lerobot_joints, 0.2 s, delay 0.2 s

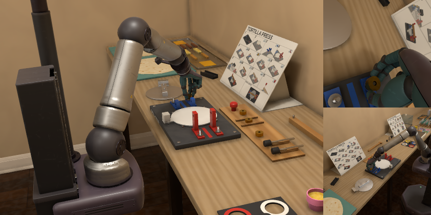R joints -47 37 4 80 -15 28 18, 475 484 51, 0 -1 -100, 74 67 -1, 24, tips 15 27 124, 24 68 125, 6 66 125, -10 40 66, -21 39 59. Torso joints 581. Base. Camera -15 -1067 682, 21 90 -39, 96 -26 -7
{"j1.pos": -46.9, "j2.pos": 36.8, "j3.pos": 3.9, "j4.pos": 79.8, "j5.pos": -14.9, "j6.pos": 27.8, "j7.pos": 18.2, "grip.pos": 25, "thumb_x.pos": 15.0, "thumb_y.pos": 27.3, "thumb_z.pos": 124.0, "index_x.pos": 23.8, "index_y.pos": 67.6, "index_z.pos": 125.5, "middle_x.pos": 6.4, "middle_y.pos": 65.6, "middle_z.pos": 125.4, "ring_x.pos": -10.1, "ring_y.pos": 40.4, "ring_z.pos": 66.0, "little_x.pos": -21.2, "little_y.pos": 39.0, "little_z.pos": 59.4, "t1.pos": 581.4, "forward.pos": 0.0, "left.pos": 0.0, "turn_left.pos": 0.0}

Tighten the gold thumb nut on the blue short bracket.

{"j1.pos": -57.1, "j2.pos": 37.5, "j3.pos": -7.7, "j4.pos": 79.0, "j5.pos": -17.4, "j6.pos": 30.6, "j7.pos": 35.4, "grip.pos": 6, "thumb_x.pos": 16.9, "thumb_y.pos": 45.0, "thumb_z.pos": 119.2, "index_x.pos": 22.8, "index_y.pos": 57.8, "index_z.pos": 122.6, "middle_x.pos": 6.3, "middle_y.pos": 56.2, "middle_z.pos": 121.6, "ring_x.pos": -10.1, "ring_y.pos": 40.5, "ring_z.pos": 63.2, "little_x.pos": -21.2, "little_y.pos": 39.0, "little_z.pos": 57.5, "t1.pos": 581.4, "forward.pos": -0.2, "left.pos": 0.1, "turn_left.pos": 0.0}
